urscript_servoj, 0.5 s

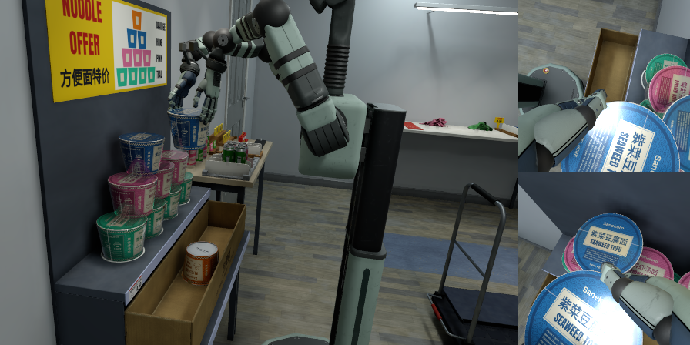R joints 136 19 55 77 39 -62 17, 493 -16 625, -59 61 -53, 71 6 -71, 26, tips 50 79 70, 27 111 91, 5 123 93, -18 115 90. L joints 151 5 67 93 71 -42 149, 471 18 635, 75 -25 -61, 50 -39 78, 26, tips 50 -79 70, 27 -115 87, 4 -119 96, -18 -110 92. Torso joints 790. Base. Camera 125 1146 773, 11 -95 -29, -99 -13 7
servoj([2.3774, 0.3397, 0.9541, 1.3448, 0.6800, -1.0856, 0.2974]) # right
rq_move(174) # right
set_thumb([0.050, 0.079, 0.070]) # right
set_index([0.027, 0.111, 0.091]) # right
set_middle([0.005, 0.123, 0.093]) # right
set_ring([-0.018, 0.115, 0.090]) # right
servoj([2.6344, 0.0823, 1.1705, 1.6283, 1.2393, -0.7297, 2.5947]) # left
rq_move(173) # left
set_thumb([0.050, -0.079, 0.070]) # left
set_index([0.027, -0.115, 0.087]) # left
set_middle([0.004, -0.119, 0.096]) # left
set_ring([-0.018, -0.110, 0.092]) # left
set_torso([0.790])
set_base([0.000, 0.000, 0.0000])

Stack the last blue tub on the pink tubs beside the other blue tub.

servoj([2.3759, 0.3397, 0.9571, 1.3480, 0.6788, -1.0914, 0.2970]) # right
rq_move(180) # right
set_thumb([0.050, 0.078, 0.070]) # right
set_index([0.027, 0.109, 0.092]) # right
set_middle([0.005, 0.124, 0.090]) # right
set_ring([-0.018, 0.115, 0.088]) # right
servoj([2.6326, 0.0830, 1.1704, 1.6271, 1.2354, -0.7168, 2.6017]) # left
rq_move(175) # left
set_index([0.028, -0.116, 0.086]) # left
set_middle([0.003, -0.117, 0.097]) # left
set_ring([-0.016, -0.101, 0.099]) # left
set_base([0.009, -0.017, 0.0000])
